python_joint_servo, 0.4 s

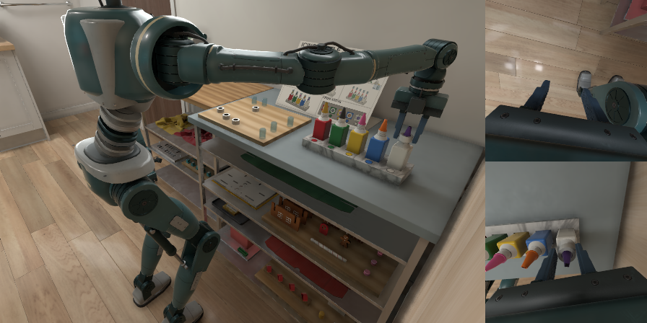R joints 88 61 -79 34 -98 95 -34, 474 -642 984, -1 0 -100, 12 -99 0, 35. L joints 26 40 -117 73 -162 28 -86, 144 290 462, -1 0 -100, -1 -100 0, 61. Torso joints 396. Base. Camera -311 -790 1309, 61 59 -53, 70 -71 1
right.servo_j([1.543, 1.062, -1.384, 0.601, -1.717, 1.663, -0.591])
right.gripper.move(0.035)
left.servo_j([0.460, 0.697, -2.042, 1.274, -2.824, 0.481, -1.502])
left.gripper.move(0.061)
torso.move(0.396)
base.move(0.000, 0.000, 0.000)

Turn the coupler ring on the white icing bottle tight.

right.servo_j([1.546, 1.063, -1.392, 0.607, -1.714, 1.660, -1.458])
